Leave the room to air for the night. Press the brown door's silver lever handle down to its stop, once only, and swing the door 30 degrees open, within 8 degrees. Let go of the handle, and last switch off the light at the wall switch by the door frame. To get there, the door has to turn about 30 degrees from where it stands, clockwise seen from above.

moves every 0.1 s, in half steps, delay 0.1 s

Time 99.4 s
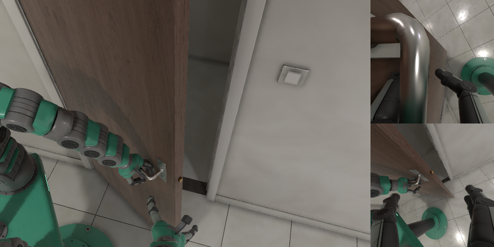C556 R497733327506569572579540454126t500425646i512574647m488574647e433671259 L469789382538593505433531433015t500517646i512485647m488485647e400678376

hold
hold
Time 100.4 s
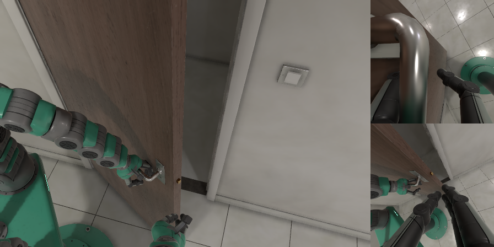C556 R497733327506569572579540454000t500521644i512524657m488524657e433671259 L468789382538592505433531433017t500518645i512483647m488484647e399678376

hold
Rt500515490
R503498502 L498498499t500505500i500495500m500495500
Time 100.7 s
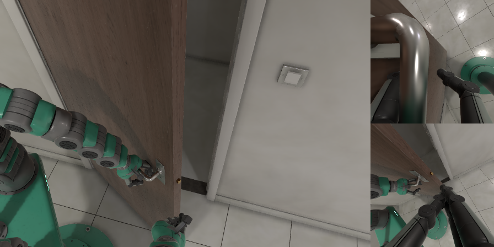C556 R497733327506569572579540454000t500521643i512524657m488524657e433671259 L468789382538592505433531433017t500518645i512483647m488484647e399678376

R509498509503502500500t500513490i500490499m500490499 L495492496t500511500i500489500m500489500
R519496521506504502500 L491482496
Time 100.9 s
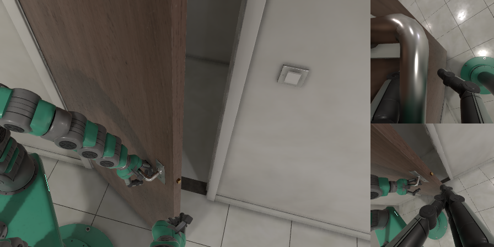C556 R497733328507569572579540454000t500522643i512525658m488525658e434671259 L468788381538592505433531433026t500523646i512479647m488479647e398677376

R531490535510506503500t500513490i500490499m500490499 L487470498498500499500
R545486547515508503500t500514488i500492499m500492499 L484462498497500498500
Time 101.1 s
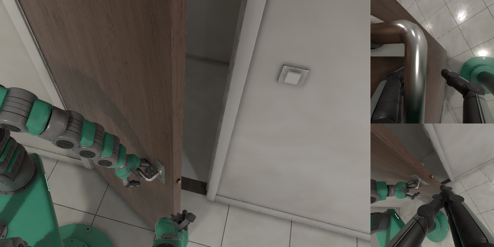C556 R501732332507566574578543454000t500521643i512524658m488524658e437672260 L466785381539592505433531433037t500528645i512473647m488474647e395676376

R557482558516510504500t500515487i500491499m500491499 L484460498i500499499
R564480568518510506500t500515488 L486458502
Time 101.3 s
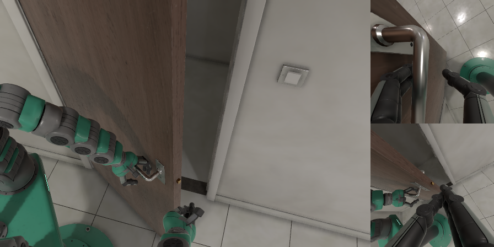C556 R505730336508563577576546454000t500521643i512524658m488524658e439673261 L465781381539592504433531432039t500529645i512473647m488473647e393674377

R571480573521510505500t500515487i500492499m500492499 L489456505
R573478573521512505500 L489454505498500499500
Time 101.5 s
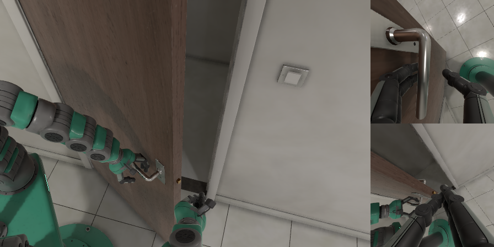C556 R515727346509557582573552455000t500521643i512525658m488525658e450676267 L463775381539592504433531432039t500529645i512473646m488473647e388671377

R572478571519512504500 L488454503
R575478571520512502500 L480450500
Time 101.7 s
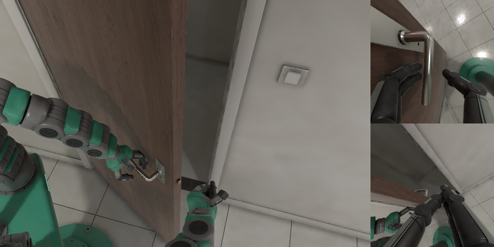C556 R523725353511551585570557456000t500521642i512524658m488524658e456678272 L462771382540592503433531432039t500529645i512472646m488473647e384668378

R573476570520512502500t500517485 L472444497
R573476573519514504500t500515487 L459442492t500505500i500495500m500494500
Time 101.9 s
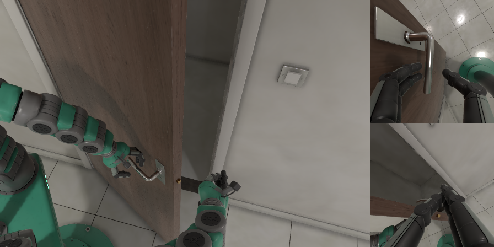C556 R529723359513547587568560458000t500521642i512525658m488525658e460680274 L460766382540592503433531432039t500529645i512472646m488473647e381667378

R573478573519514504500t500519482 L442448485t500510500i500490500m500490500
R571478573521512505500t500514487 L432454481
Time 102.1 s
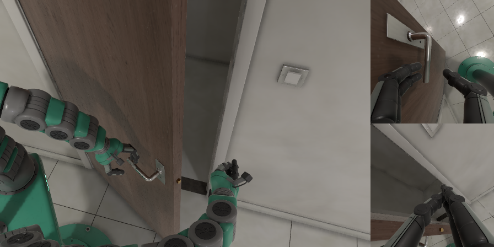C556 R539719369516540590564565459000t500522641i512525658m488525658e468684284 L453759380540591503434532432048t500533646i512468646m488468647e370663377

R573478573522512504500t500514486 L431460480
R572480574519512504500t500517484 L437470482
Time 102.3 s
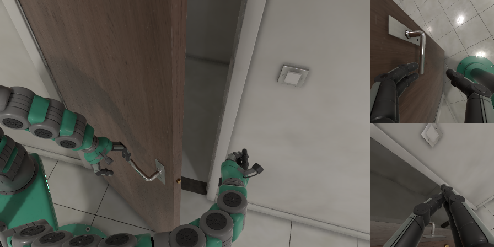C556 R547717376519534592562569462000t500522641i512525658m488525658e474687291 L445755378541591503434532432057t500538645i512463646m488464647e361661376

R571476573519514504500t500513487 L447474484
R571480576522514504500 L462484488
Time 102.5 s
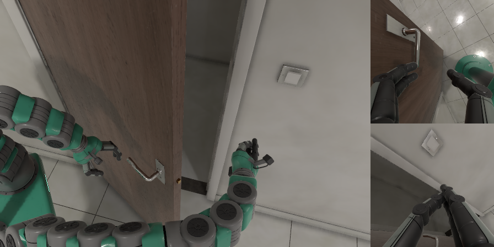C556 R555714384522529593559573464000t500522641i512525658m488525658e479691299 L439752376541591503434532432058t500538645i512463646m488463647e354661375

R571478576522514504500i500492500m500492500 L474490491
R570482578524514505500t500514487 L485494497
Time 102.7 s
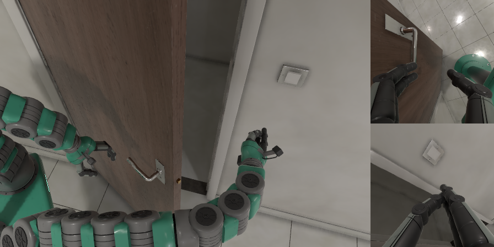C556 R562712392525522594556576467000t500521641i512524658m488524658e484696308 L436750375540591503434532432058t500539645i512463646m488463647e351661374

R570482578524516505500t500514487i500494500m500494500 L494498498
R565480577524516505500
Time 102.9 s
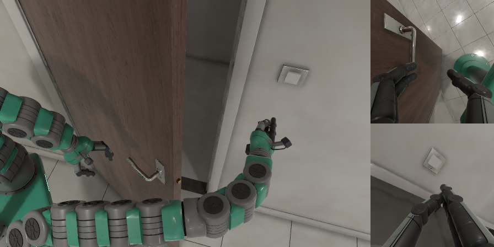C556 R568710398528517595554579470000t500521641i512525658m488525658e487699313 L436750375540592503434532432058t500539645i512463646m488463647e350660374

R561484576525516506500i500492499m500492499
R552488572525514506500t500514487i500491499m500491499
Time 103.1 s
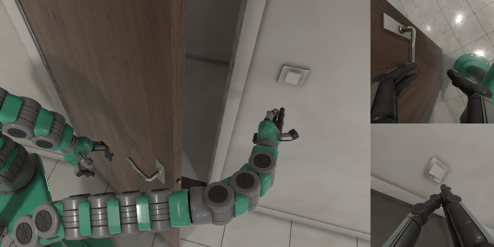C556 R577708409533509594550583475000t500520641i512525658m488525658e493709327 L436750375540592503434531432058t500539645i512463646m488463647e350660374

R544488562524514505500i500490499m500490499
R535492555519514504500t500515485
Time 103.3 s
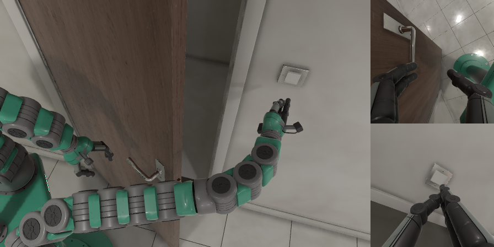C556 R582706416537502593547586480000t500519642i512523658m488523658e496715334 L436750375540592503433531432058t500539645i512463646m488463647e350660374

R524494545518512503500t500515486i500492499m500492499
R517496532515510503500t500515486
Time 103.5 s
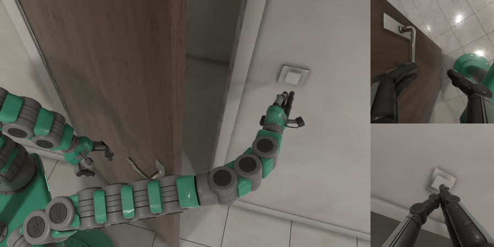C556 R585706421540497591545588483000t500518641i512522658m488522658e496718339 L436750375540592503433531432058t500539645i512463646m488463647e350660374

R508498523510506503500t500517484
R503498512t500519481
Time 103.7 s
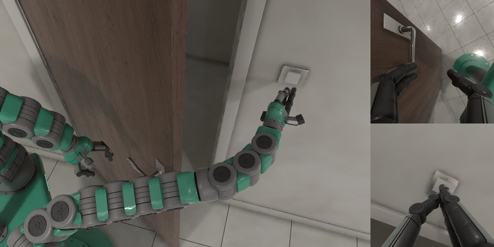C556 R585705423542494591544589485000t500518641i512522658m488522658e496719341 L436750375540592503433531432058t500539645i512463646m488463647e350660374

R502500504503502500500t500516485
Rt500517483
